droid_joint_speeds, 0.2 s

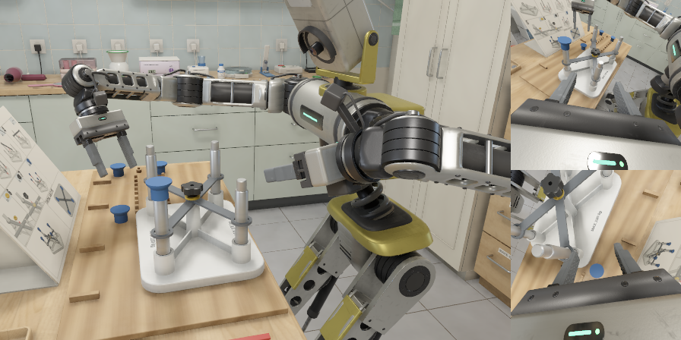R joints 91 22 -77 52 -64 102 -87, 526 -96 169, -30 45 -84, 84 55 0, 64. L joints 89 120 -72 130 -22 67 -63, 267 279 274, 34 -85 -40, -93 -37 0, 68. Torso joints 327. Base. Camera 507 854 507, -28 -89 -35, -96 30 2

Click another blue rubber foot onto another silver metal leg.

[-0.26, 0.11, -0.08, -0.21, -0.15, 0.06, -0.71, 0.41, 0.00, 0.00, 0.00, 0.00, 0.00, 0.00, -0.01, 0.38, 0.000, 0.000, 0.000, 0.00]
